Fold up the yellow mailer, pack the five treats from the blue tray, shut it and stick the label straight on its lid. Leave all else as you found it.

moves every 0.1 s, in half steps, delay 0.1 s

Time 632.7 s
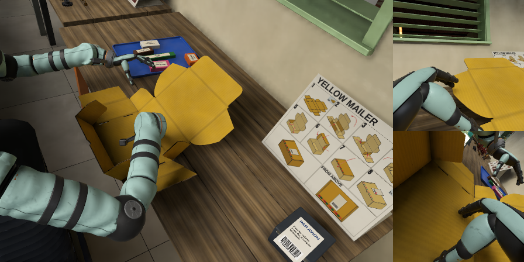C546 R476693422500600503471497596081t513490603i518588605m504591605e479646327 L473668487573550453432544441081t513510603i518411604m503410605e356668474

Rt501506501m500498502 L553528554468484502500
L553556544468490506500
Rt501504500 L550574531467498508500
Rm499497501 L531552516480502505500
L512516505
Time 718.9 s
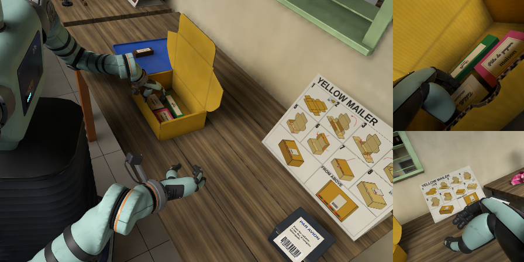C546 R511640357514542590599500485026t513520604i518558605m504559605e424655287 L483690473500600500412500452049t513493605i518432605m503432606e405671505

L501428512496502500500t500502500i500497500m500497500
L508420537490504497500t500506500i500492500m500492500
L510424561484504497500t500504500
L503436578482506501500
L494448588484506501500t499501500
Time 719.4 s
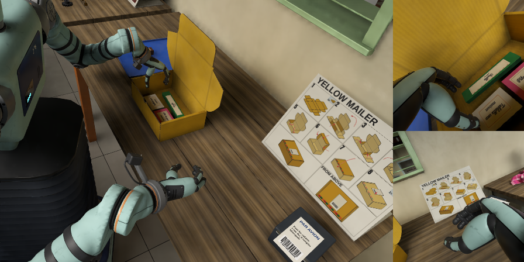C546 R511640357514542590599500485026t513520604i518558605m504559605e424655287 L484673483501600490411497455061t513498605i518425605m503425606e408669506

L482464593490504503500
L468480594494504506500e454478531
L460494594496502506500e449488517
L460502592500502506500e451492513
L472508592504502506500e467494508
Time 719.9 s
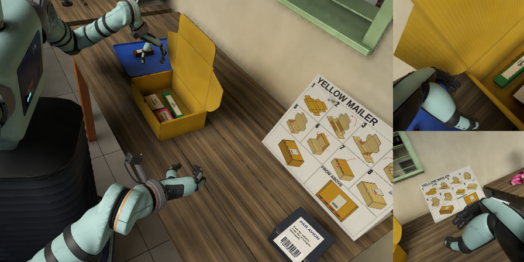C546 R511640357514542590599500485026t513520604i518558605m504559605e424655287 L477667508497598482409489459063t513499605i518424605m503424606e397662517

L488512595506502506500e490496505
L514514591508504505500e518498501
L543516583508504501500
L561516574510502499500
L572514563512502497500
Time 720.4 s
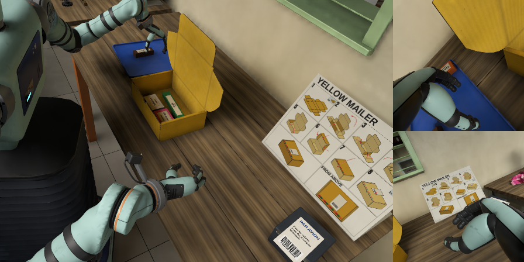C546 R511640357514543589599500485026t513520604i518558605m504559605e424655287 L480671533493599486408488462063t513499605i518424605m503423606e398661518

L581512555512504495500
L585512550510504493500
L587512544510502493500
L587510542512502493500
L590510538512502493500
